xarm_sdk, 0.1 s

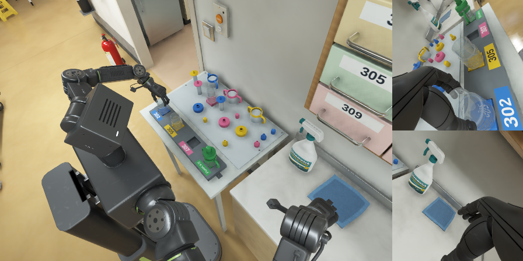R 376 -426 314, 0 0 -100, 100 0 0, 81, tips 13 -10 103, 18 89 104, 3 90 105, -11 90 102, -24 88 86. L 368 436 87, 0 0 -100, -44 90 0, 45, tips 13 -6 104, 20 -63 106, 5 -63 106, -9 -35 47, -18 -35 42. Base. Camera 101 -452 1009, 26 54 -80, 79 -60 -15
right.set_servo_cartesian([375.8, -425.7, 313.7, -179.9, 0.0, 90.0])
right.set_gripper_position(850)
right.move_thumb(12.5, -10.3, 103.3)
right.move_index(17.8, 89.0, 104.3)
right.move_middle(3.3, 89.6, 105.3)
right.move_ring(-10.5, 89.9, 102.2)
right.move_little(-23.7, 87.8, 85.8)
left.set_servo_cartesian([368.0, 435.9, 86.8, -179.9, 0.1, -153.9])
left.set_gripper_position(477)
left.move_thumb(13.3, -5.5, 104.4)
left.move_index(20.4, -63.3, 105.8)
left.move_middle(5.4, -63.4, 105.7)
left.move_ring(-8.7, -35.2, 47.4)
left.move_little(-18.3, -35.3, 42.3)
base.move(0.0, 0.0, 0.0)

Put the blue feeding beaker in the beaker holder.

right.set_servo_cartesian([376.0, -425.6, 313.8, -179.9, 0.0, 90.0])
left.set_servo_cartesian([368.1, 436.5, 98.2, -179.9, 0.1, -153.9])
left.set_gripper_position(509)
left.move_thumb(13.3, -3.6, 104.4)
left.move_index(20.4, -65.2, 105.8)
left.move_middle(5.4, -65.3, 105.7)
left.move_ring(-9.0, -35.4, 47.2)
left.move_little(-17.7, -34.5, 42.9)
base.move(0.0, 0.2, 0.0)
